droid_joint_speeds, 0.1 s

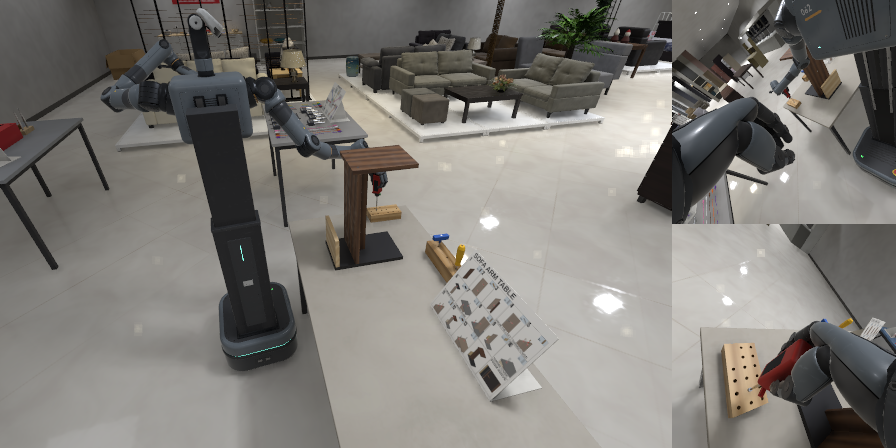R joints -22 29 38 64 0 -70 97, 46 -765 937, 0 0 -100, -75 -66 0, 35, tips 16 22 123, 26 73 124, 6 73 125, -14 66 121. L joints 59 55 -28 108 125 -95 -48, 460 82 1389, -6 -10 -99, 47 88 -12, 10, tips 17 -34 123, 25 -60 124, 6 -60 125, -14 -61 120. Torso joints 918. Base. Camera -1492 -55 1799, 80 -24 -56, -30 -95 -1

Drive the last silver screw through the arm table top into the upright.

[-0.05, -0.01, 0.05, 0.16, 0.02, -0.11, -0.05, 0.79, 0.000, 0.000, 0.000, 0.000, 0.000, 0.000, 0.000, 0.000, 0.000, 0.000, 0.000, 0.000, -0.01, 0.01, 0.01, 0.01, 0.00, 0.00, 0.00, 0.89, 0.000, 0.000, 0.000, 0.000, 0.000, 0.000, 0.000, 0.000, 0.000, 0.000, 0.000, 0.000, 0.000, 0.000, 0.000, 0.00]
